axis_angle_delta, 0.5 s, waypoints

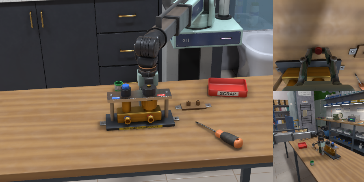R 742 -322 21, 0 0 -100, 0 100 0, 40. Base. Camera 2130 -461 798, -89 6 -46, 8 100 -2

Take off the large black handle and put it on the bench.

position: 2.7 -0.2 12.2; rotation: 0.61 -0.79 -0.04 0.1
base: 0.0 0.0 0.0
